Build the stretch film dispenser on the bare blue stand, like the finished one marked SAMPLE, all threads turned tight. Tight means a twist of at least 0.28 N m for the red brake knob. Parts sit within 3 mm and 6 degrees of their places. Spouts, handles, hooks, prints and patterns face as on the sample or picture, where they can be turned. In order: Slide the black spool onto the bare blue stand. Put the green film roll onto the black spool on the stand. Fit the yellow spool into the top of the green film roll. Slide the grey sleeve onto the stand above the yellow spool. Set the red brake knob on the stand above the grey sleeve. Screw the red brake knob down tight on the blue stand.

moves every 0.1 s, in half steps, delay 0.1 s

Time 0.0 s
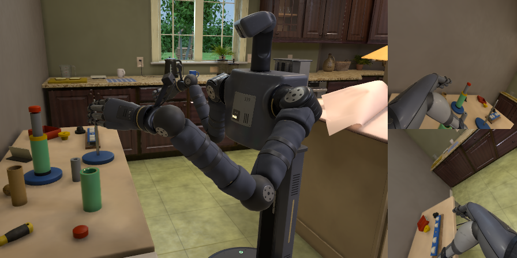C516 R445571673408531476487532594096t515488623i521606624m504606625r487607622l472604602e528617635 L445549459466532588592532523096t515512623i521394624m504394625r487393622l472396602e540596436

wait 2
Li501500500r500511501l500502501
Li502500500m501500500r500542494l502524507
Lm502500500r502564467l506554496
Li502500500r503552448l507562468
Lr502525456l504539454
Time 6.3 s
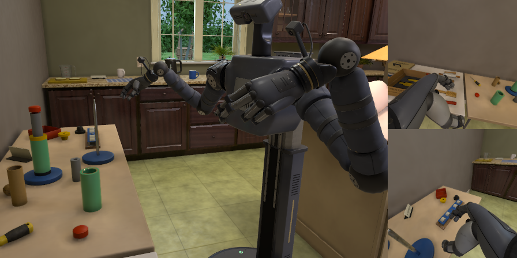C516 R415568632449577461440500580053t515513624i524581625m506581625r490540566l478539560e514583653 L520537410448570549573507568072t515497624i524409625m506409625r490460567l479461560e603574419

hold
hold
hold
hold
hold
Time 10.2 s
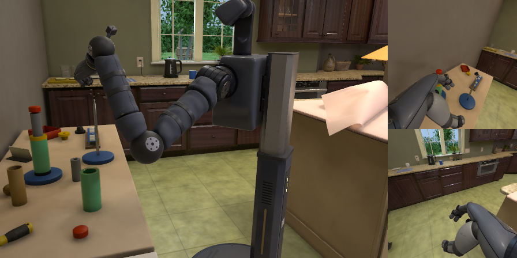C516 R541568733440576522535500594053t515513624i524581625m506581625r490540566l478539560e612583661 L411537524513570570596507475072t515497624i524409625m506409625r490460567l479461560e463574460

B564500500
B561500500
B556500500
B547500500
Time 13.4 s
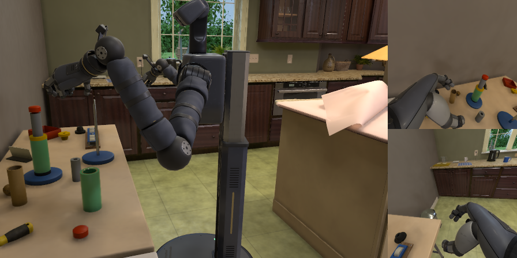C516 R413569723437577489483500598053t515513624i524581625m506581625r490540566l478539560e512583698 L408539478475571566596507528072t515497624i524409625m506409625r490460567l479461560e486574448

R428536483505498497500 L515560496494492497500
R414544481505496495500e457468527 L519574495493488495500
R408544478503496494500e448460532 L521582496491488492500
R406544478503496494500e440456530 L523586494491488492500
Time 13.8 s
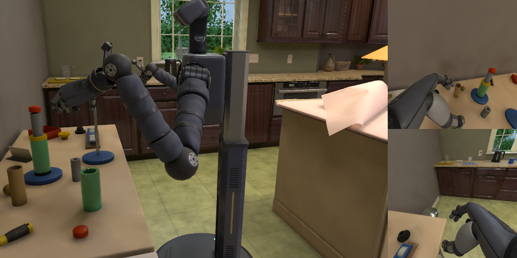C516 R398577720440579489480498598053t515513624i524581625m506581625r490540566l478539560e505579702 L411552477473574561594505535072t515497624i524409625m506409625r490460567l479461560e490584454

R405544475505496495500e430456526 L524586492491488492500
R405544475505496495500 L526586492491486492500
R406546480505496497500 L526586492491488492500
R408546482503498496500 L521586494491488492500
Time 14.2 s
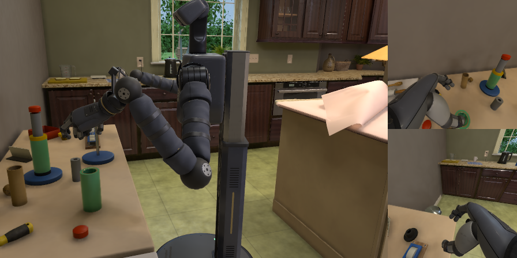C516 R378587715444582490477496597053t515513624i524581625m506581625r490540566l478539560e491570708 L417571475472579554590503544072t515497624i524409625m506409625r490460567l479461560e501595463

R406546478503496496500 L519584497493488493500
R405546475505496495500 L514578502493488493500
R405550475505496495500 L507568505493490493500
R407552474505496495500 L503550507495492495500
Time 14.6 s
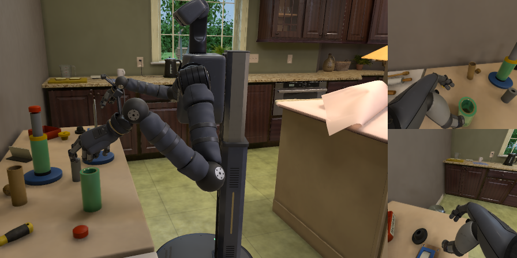C516 R359597711447585491475494597053t515513624i524581625m506581625r490540566l478539560e472575701 L420588475472584547586501551072t515497624i524409625m506409625r490460567l479461560e512603474

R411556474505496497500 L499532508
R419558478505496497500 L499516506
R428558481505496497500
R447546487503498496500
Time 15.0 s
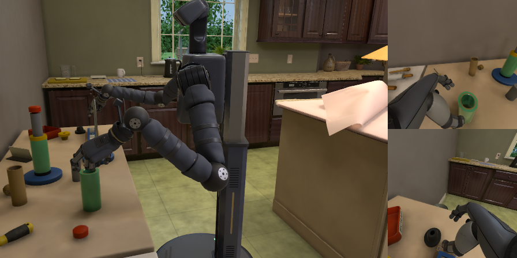C516 R341609706451587493472492596053t515513624i524581625m506581625r490540566l478539560e454580689 L420594476471585545585500553072t515497624i524409625m506409625r490460567l479461560e516605479

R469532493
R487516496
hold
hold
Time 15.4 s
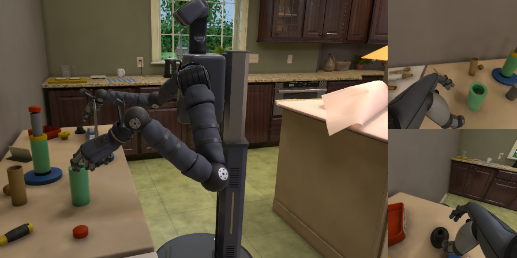C516 R335615705452587493471492595053t515513624i524581625m506581625r490540566l478539560e447581682 L420594476472585545585500553072t515497624i524409625m506409625r490460567l479461560e516605479

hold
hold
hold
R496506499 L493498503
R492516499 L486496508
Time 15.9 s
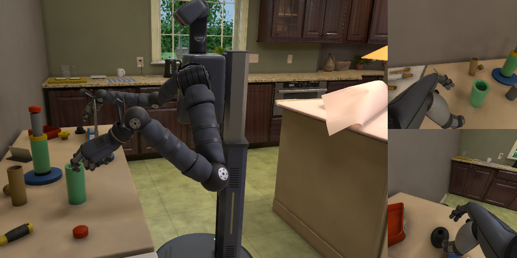C516 R335615705452587493471492595053t515513624i524581625m506581625r490540566l478539560e447581682 L420594476472585545585500553072t515497624i524409625m506409625r490460567l479461560e516605479

R484530497 L473494516500498500500
R476540498 L462490522
R472546495502500500500 L452492528
R474544496 L450494532500498500500
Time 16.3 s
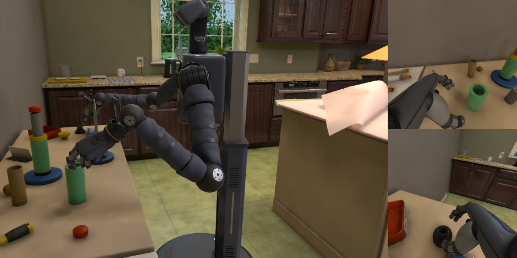C516 R332621705452587493471492595053t515513624i524581625m506581625r490540566l478539560e443581678 L415593479471585545584500554072t515497624i524409625m506409625r490460567l479461560e510605477

R480536497 L454500533
R486528498 L463504528
R492518499 L476508520
R494510501 L488508512
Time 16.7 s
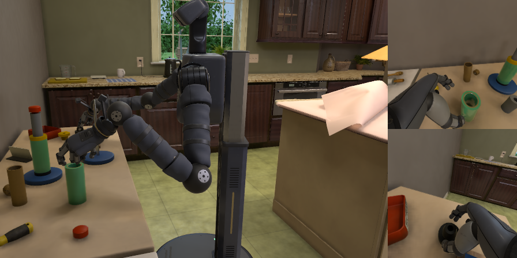C516 R327629704452587494471491595053t515513624i524581625m506581625r490540566l478539560e438580672 L405593485471585544584500555072t515497624i524409625m506409625r490460567l479461560e501605475

L495506505
hold
hold
hold
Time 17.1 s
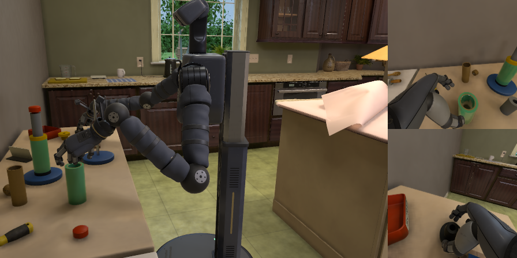C516 R326630704452587494471491595053t515513624i524581625m506581625r490540566l478539560e436579670 L403594487471585544584500555072t515497624i524409625m506409625r490460567l479461560e500605476

Rt500509500i500492500m500492500
Rt500513500i500488500m500488500
Ri500488500m500488500
Rt500510500i500489500m500488500
Rt500506499i500499500m500497499r500500499
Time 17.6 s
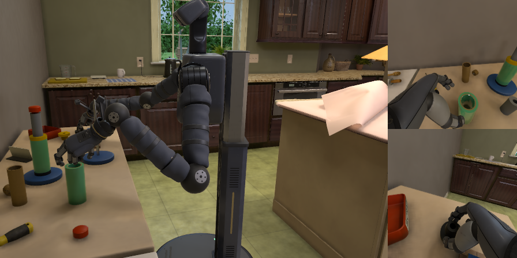C516 R326630704451587494471491595037t515520625i524570625m507573626r490540566l478539560e436579670 L403594487471585544584500555072t515497624i524409625m506409625r490460567l479461560e500605476

Rt501515496i499497498m499494497r500500497l501500497
Rt502523494i499495497m499492496
Rt501521494r500500497
R500494498500498500500r500500497l501501497
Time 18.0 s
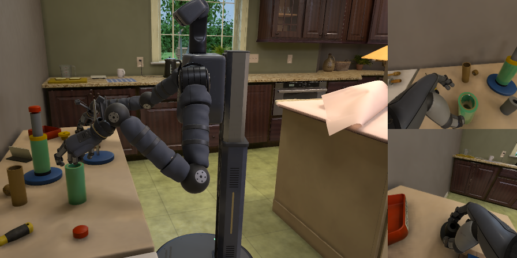C516 R326630704452587494471491595036t515521624i523569625m506573625r490540564l479539557e436579670 L403594487471585544584500555072t515497624i524409625m506409625r490460567l479461560e500605476

R500484498
R500464500500498500500r500500497
R500438498500494500500t502520495r500500497l500500498e513490531
R503414494500490500500e517484540
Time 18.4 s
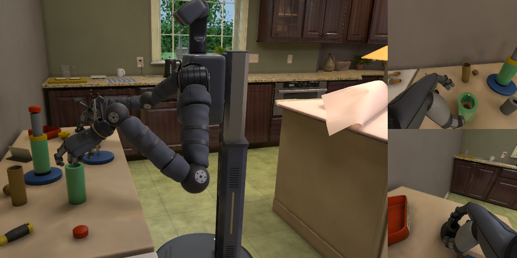C516 R326627704452587493470491595035t515521624i524569624m506573625r490540561l479540555e437579672 L403594487471585544584500555072t515497624i524409625m506409625r490460567l479461560e500605476

R504400487500486500500r500501497l500500498
R506396477498486500500
R508398467498486500500 L500500500
R512402455500484500500r500501499l500501499
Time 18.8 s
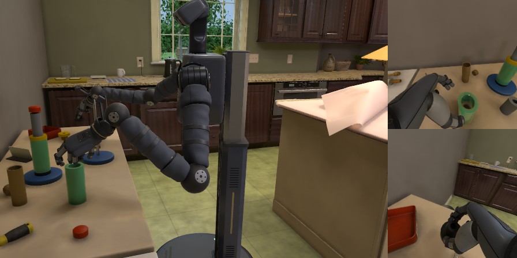C516 R327607701453587489462491592035t515521624i524569624m506573625r490540558l479540552e441576679 L403594487471585544584500555072t515497624i524409625m506409625r490460567l479461560e500605476

R518410444500484500500
R523420437500484500500e507488517
R527428428500484500500r499501499l500501499e506490513
R530436420500484500500e503494509
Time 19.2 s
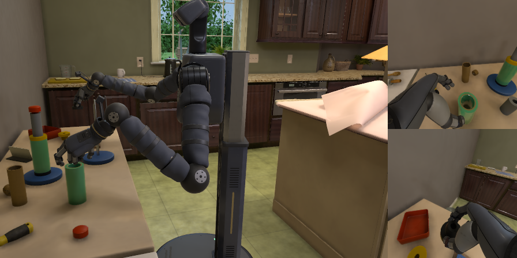C516 R331588689454587484452491587035t515521624i524569624m506573625r490541557l478541552e442574683 L403594487471585544584500555072t515497624i524409625m506409625r490460567l479461560e500605476

R533444414498484500500e500498502
R535450413498486500500e498498500
R540454412500486500500
R544460410500484500500
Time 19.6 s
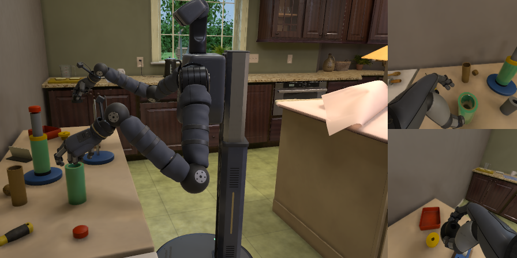C516 R338576672456587479443491581035t515521624i524568624m506573625r490542556l478542551e443573684 L403594487471585544584500555072t515497624i524409625m506409625r490460567l479461560e500605476

R546462409498484500500
R546464409498484500500
R548466409500484500500
R550468409500484498500
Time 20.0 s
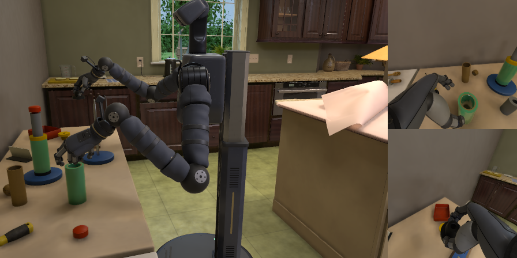C516 R348567653458587474434491575035t515521624i524568624m506573625r490542556l478542551e441574683 L403594487471585544584500555072t515497624i524409625m506409625r490460567l479461560e500605476

R554466412498484500500e479496478
R556466414498486500500e477494478
R558468415500486500500e474494473
R558470415500484500500e472494465
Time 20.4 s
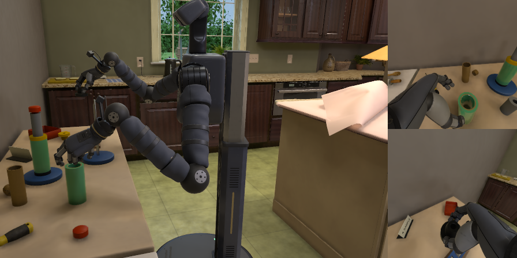C516 R360561634461587470426491567035t515521624i524568624m506573625r490542556l478542551e438573678 L403594487471585544584500555072t515497624i524409625m506409625r490460567l479461560e500605476

R560472413500484498500e470494462
R560474413498484498500e469480468
R561476415498484500500e470464485
R561484419500484500500e471448493
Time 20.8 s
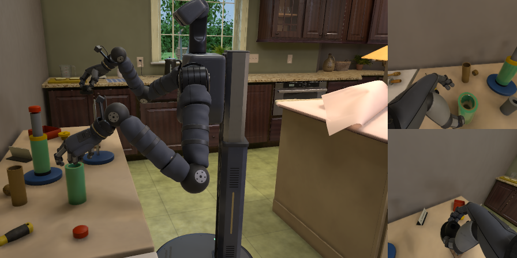C516 R372555615465587466419491558035t515521624i524568624m506573625r490542556l478542551e431571671 L403594487471585544584500555072t515497624i524409625m506409625r490460567l479461560e500605476

R558496423500486498500e472444495
R548504435500488498500e478450496
R532508455498492500500e487462502
R519506475498494500500e495476507
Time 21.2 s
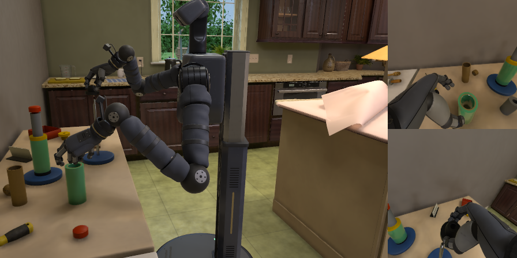C516 R384553599469587463414491550035t515521624i524568624m506573625r490542556l478542551e426561670 L403594487471585544584500555072t515497624i524409625m506409625r490460567l479461560e500605476

hold
hold
hold
hold
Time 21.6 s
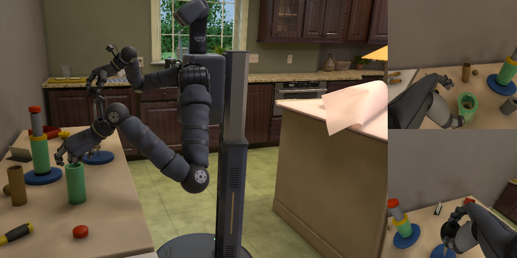C516 R387554596470587461413491548035t515521624i524568624m506573625r490542556l478542551e425558670 L403594487471585544584500555072t515497624i524409625m506409625r490460567l479461560e500605476

R500502498 L500504502
R501506496502500498500e498490502 L497510506
R499512492e497484504 L494518509
R499516492502500498500e499486506 L492524513
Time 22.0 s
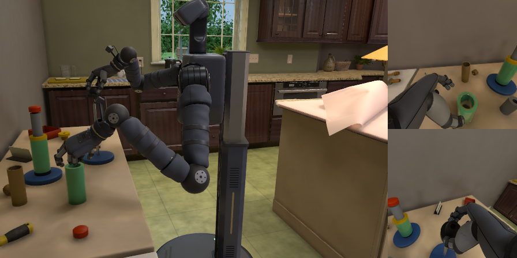C516 R387555595471588462413491548035t515521624i524568624m506573625r490542556l478542551e425557670 L403595488471585544584500555072t515497624i524409625m506409625r490460567l479461560e500606477

R499520494e501494504 L491532519
R500522498500500498500e505496509 L488538520
R500524500e506496513 L488538520
R500526500e507498516 L489536518
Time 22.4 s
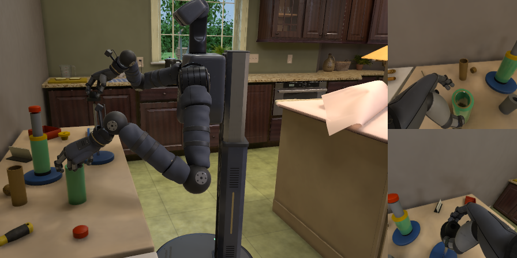C516 R387560594472588463412492548035t515521624i524568624m506573625r490542556l478542551e425555672 L401603491471585544584500555072t515497624i524409625m506409625r490460567l479461560e502608480

R502530500e508506510 L489532516
R502536500 L489526514
R500548500 L494520511
R500560500 L494516509
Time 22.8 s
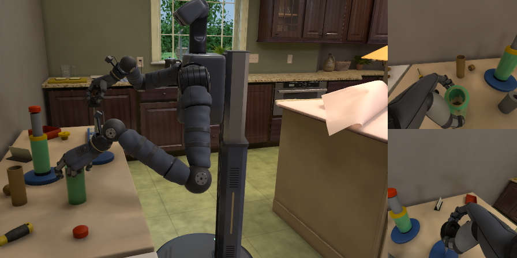C516 R387567594472588463412492548035t515521624i524568624m506573625r490542556l478542551e427556674 L398609495471585544584500555072t515497624i524409625m506409625r490460567l479461560e502609484

R500568500 L497510506
R500572500e520532512 L497506504
R500574500e521530510
R502574500t501518495i499491498m500487496r500501500e523532510 L500500500
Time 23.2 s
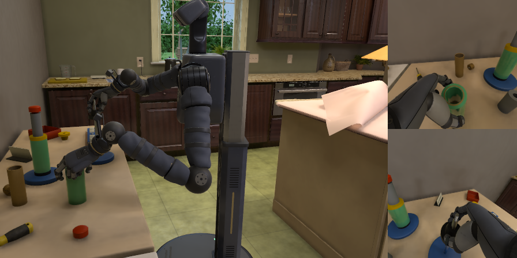C516 R387582594472588463412492547030t516525623i523567624m506572625r490542556l478542551e431564676 L398611496471585544584500555072t515497624i524409625m506409625r490460567l479461560e503610486

R502574500t500511498i499495500m500490498e523532508
R500574502e528540505
R500576502t500513497i499495499m500490497
R502576500t500513497i500496499m500491497
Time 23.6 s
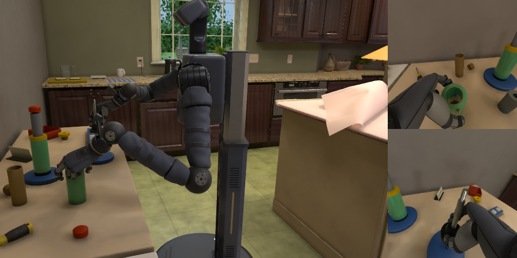C516 R387598594472588463412492547030t515524624i523566625m506571626r490543556l478542551e436571678 L398611496471585544584500555072t515497624i524409625m506409625r490460567l479461560e503610486

R502574500
R502574500t500514497i499496499
R500572500t501516496i499494498m500490496e516522499
R500568500t501518495i499493498m500488496e513520496
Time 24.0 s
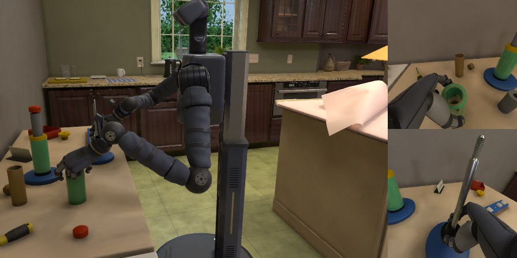C516 R387614594472588463412492547030t515524624i523566625m506572626r490543556l478542551e442578678 L398611496471585544584500555072t515497624i524409625m506409625r490460567l479461560e503610486

R502554500t501519495e513518496
R502540500t501517496i499495499m499489497e511514496
R502524500t501519495i499494498m499488496e507508497
R500512500i499493498e502504498
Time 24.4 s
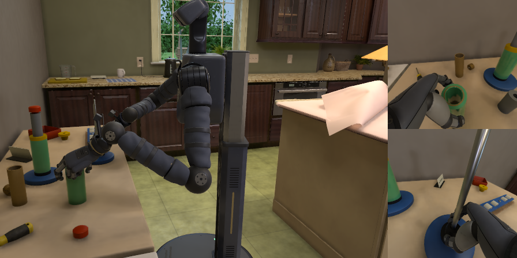C516 R387624594472588463412492548029t515525624i524566625m506572626r490543556l478542551e444582678 L398611496471585544584500555072t515497624i524409625m506409625r490460567l479461560e503610486

Rt500512497i499496499m500491497e500500498
Rt501514497i499495499m500490497
Rt501516496i499494499m500489497
Rt501519495i499493498m500488496
R500500500
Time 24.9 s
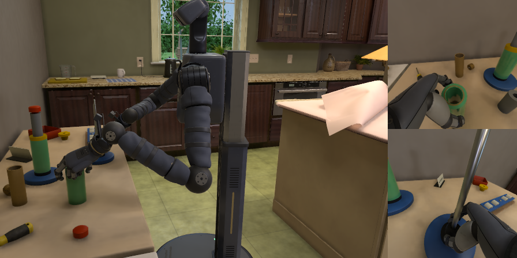C516 R387625594472588463412492548029t515524624i523566624m507571625r490543556l478542551e445582678 L398611496471585544584500555072t515497624i524409625m506409625r490460567l479461560e503610486

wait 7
Rt501518495 Lt500498500i500502500m500501500
Rt500509498i500497499m500494498 Lt500490500i500511500m500509500
Rt500499500i500501500m500501500 Lt500487500i500514500m500512500
Rt500498500i500502500m500502500 Lt500488500i500513500m500512500
Rt500497500i500503500m500503500 Lt500499500i500500501m500499500r500500499
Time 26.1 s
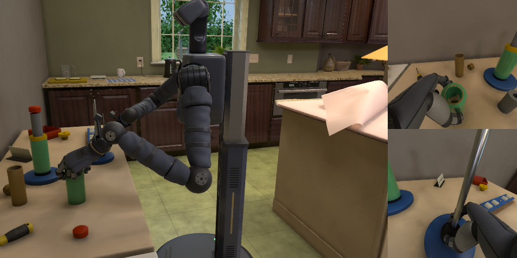C516 R387625594472588463412492548032t515523624i524567625m507572625r490543556l478542551e444582678 L398611496471585544584500555056t515489624i524419625m506418626r490460567l479461560e503610486

Rt500497500i500504500m500503500 Lt501491500i499503500m500501499r500500498l500500498
Rt500493500i500509500m500506500r500499502l500499502 Lt501482498i499507499m500505498r500500497l501500497
Ri500508501m500504500r500497504l500499503 Lt501478497i499510499m500509498r500500497
Ri500506501r500498506l501498506 Lr500500497l501499497
Ri500503501r500499504l500499504 Lt502478496i499513498m500512498r500500497
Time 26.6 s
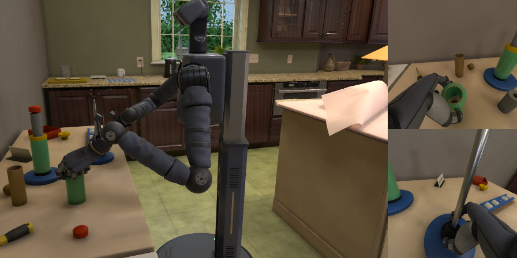C516 R387625594472588463412492548045t515517624i524575625m507578626r490541558l478541552e445582678 L398611496471585544584500555054t515488624i524419625m506418625r490460564l479461557e503610486

Rl500500503 Li499514498r500500497l500500498
R504496503i500501500r500500502l500500502 L500494500r500500497l500500498
R507492509 L500484500m499511498l500500498
R513484519r500500502 L497460504i499512499r500499497l500499498
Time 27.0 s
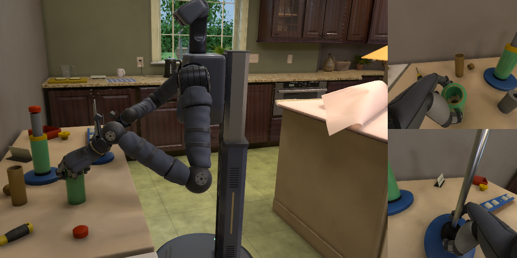C516 R387625594472588463412492547048t515515624i524578626m507579625r490540562l478540557e445582678 L398611496471585544584500555054t515488624i524419625m507419625r490460561l479460555e503610486

R521472528500502500500r500500502l501500501 L496436510500502500500
R524460539500504500500r500500502 L493416519500506500500r500499498l500499498
R520452550500506500500r500500502 L487406530500508498500
R508446560498508500500l500499501e520458548 L483404542500508498500m500510498r500499498
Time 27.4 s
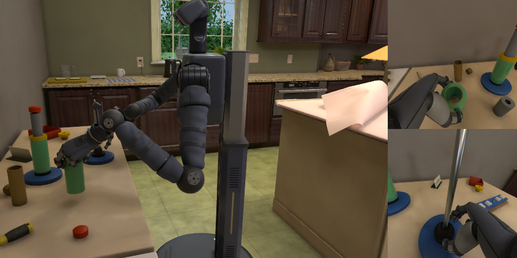C516 R391619600471588463413492549049t515515624i524578626m507579625r490540565l479540558e447580683 L397599498472585545585500553054t515488624i524419625m506419625r490459558l478459552e495608482

R494446570498512500500e520452550 L481406550500508500500
R479450575496514499500e522450548 L480410557500508500500
R465456575496514497500 L479412563500508500500r499498499l500499499e397452488
R452462577498514500500 L480416568500508500500e406430469
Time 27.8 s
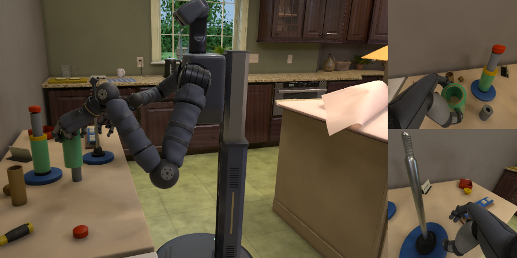C516 R390608614468588464417493556049t515515624i524578626m507579625r490540566l478539559e452570694 L393579508475585546588500548054t515488624i524419626m506419625r490458556l478459551e473602479

R446470576498514500500 L480420568500508500500e413416461
R443476573498514500500 L483424572500508500500e416410467
R439480573498514500500 L485426577502508500500e418406480
R434484574498514500500 L486428581502508500500e422406493
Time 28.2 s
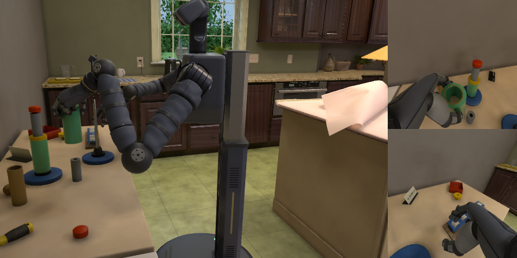C516 R379601630466587466423495564049t515515624i524578626m507579625r490540566l478539559e456562700 L389562523478585547590500543054t515488624i524419626m506419625r489457555l478458551e454585472

R434490574496514499500 L488430583502508500500e426404505
R433494570496516501500 L489434587502508502500e432402515
R431498569498516502500 L490438590502508502500e440402520
R429502567498514500500 L494442592502508500500e444402529
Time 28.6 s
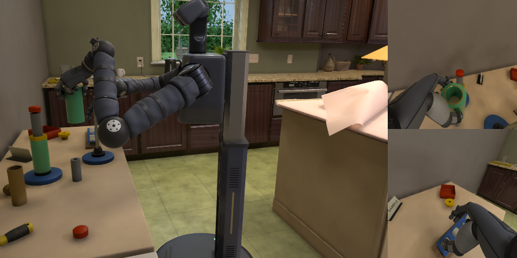C516 R364599645462587467431497572049t515515624i524578626m507579625r490540566l478539559e456559702 L386548541480585548592500538054t515488624i524419626m506418625r489457555l478458551e438565473

R430506565498514500500 L498446593500508500500e452400532
R428512565498516502500 L500450595500508500500e459400538
R428518563498516502500 L501456600502508500500e462416554
R429524559498514502500e466516472 L503466602502508500500e461448572
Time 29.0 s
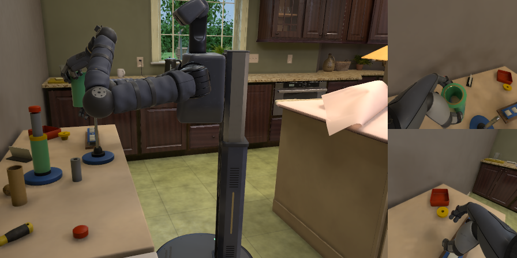C516 R349600660459586470439498579049t515515624i524578626m507579625r490540566l478539559e452559699 L385537560483585549594500533054t515488624i524419625m506418625r489457555l478458551e427543480

R428532554498514502500e459524465 L505476602502508500500e463468583
R431542545498514502500e458524460 L505488600500508500500e469480584
R435542533500514502500 L504498596500508502500
R452540518500512500500 L505508576e486486556
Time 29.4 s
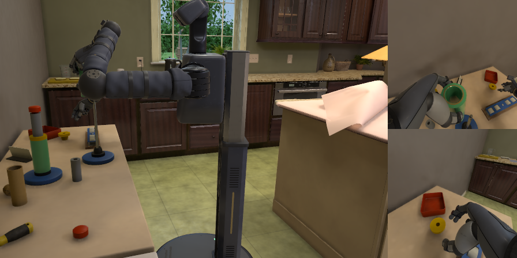C516 R333607671456585472447500585049t515515624i524578626m507579625r490540566l478539559e444562692 L386532582486585550596499528054t515488624i524419625m506419625r489457555l478458551e419534497

R468530507500508500500 L503510551502504500500e495476530
R484516499 L502506525e499482504
R496506497502502502500
hold
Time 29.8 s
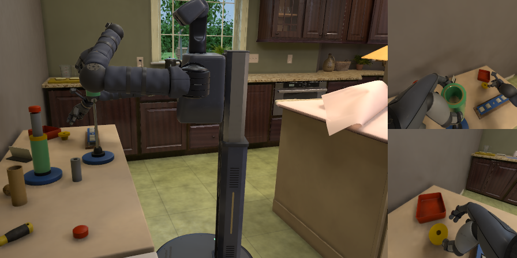C516 R325613674454585474452501588049t515515624i524578626m507579625r490540566l478539559e438564684 L386534595487585551597500525054t515488624i524419626m506419625r489457555l478458551e418531505

Li498513498
R500500500i500501500m500501500
Rt500491501i500509500m500509500 L500502500
R498502498t500488501i500512500m500512500 L502506500
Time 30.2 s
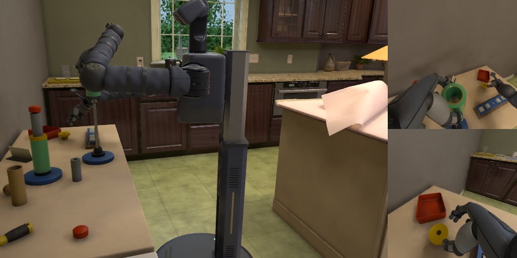C516 R326614674454585475452500588049t515515624i524579626m507579625r490540566l478539559e438565684 L387534595487585551597500525054t515488624i523419625m506419625r489457555l478458551e418531504

R496506497 L504522499
R494510497 L504540499
R493514495 L502560498
R491516494 L502574498
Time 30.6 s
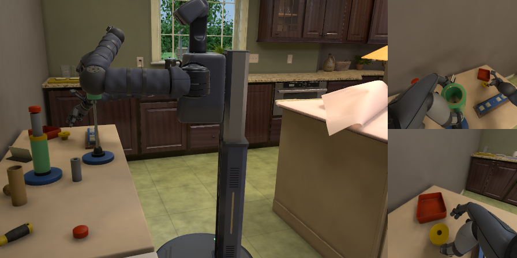C516 R325615674454585475452500588072t515504625i524590626m507590626r490540566l478539559e437565683 L387539595487585551597500525054t515488624i523420625m506419625r489457555l478458551e418534503

R489520494 L500586498498500502500e505546481
R487522494 L500590500e507546481
R487522494 L500590500500500500500
R487520494 L500590500
